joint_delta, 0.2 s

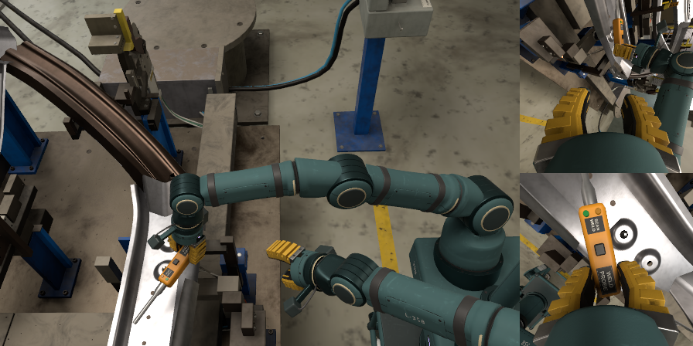R joints -16 64 -16 32 1 78 133, 759 -73 456, 17 15 -97, 81 -58 5, 32. L joints 3 8 27 120 -31 12 -91, 531 22 572, 65 -46 -61, 40 -48 78, 45. Torso joints 24. Camera 513 449 1434, 6 -61 -79, -100 -2 -6

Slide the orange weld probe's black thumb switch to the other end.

R505516502494502486499491 L499500500500499500501498
